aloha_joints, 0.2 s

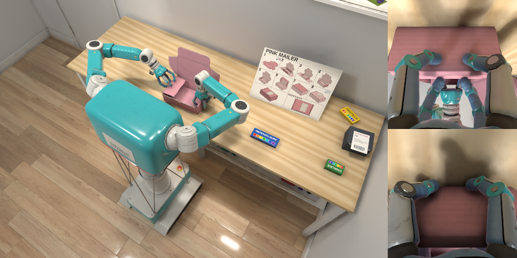R joints 75 36 -69 100 78 -88 -64, 437 -86 16, -1 4 -100, -78 62 3, 54, tips 0 -34 123, 34 0 124, 0 34 124, -31 0 124. L joints 64 68 -65 119 -82 46 108, 419 131 76, 7 -66 -75, 65 60 -46, 40, tips 0 28 123, 29 0 123, 0 -25 123, -25 0 122. Torso joints 325. Base. Camera -380 -684 1322, 41 34 -84, 58 -82 -5
[1.119, 1.182, -1.130, 2.085, -1.424, 0.802, 1.890, 0.32, 0.000, 0.028, 0.123, 0.029, 0.000, 0.123, 0.000, -0.025, 0.123, -0.025, 0.000, 0.122, 1.306, 0.624, -1.204, 1.751, 1.362, -1.539, -1.112, 0.43, 0.000, -0.034, 0.123, 0.034, 0.000, 0.124, 0.000, 0.034, 0.124, -0.031, 0.000, 0.124, 0.325, 0.000, 0.000, 0.000]

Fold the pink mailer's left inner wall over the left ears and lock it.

[1.106, 1.184, -1.129, 2.080, -1.413, 0.796, 1.872, 0.32, 0.000, 0.028, 0.123, 0.029, 0.000, 0.123, 0.000, -0.026, 0.123, -0.028, 0.000, 0.123, 1.305, 0.622, -1.211, 1.752, 1.352, -1.540, -1.105, 0.42, 0.000, -0.032, 0.123, 0.033, 0.000, 0.124, 0.000, 0.034, 0.124, -0.030, 0.000, 0.123, 0.324, 0.000, 0.000, 0.000]
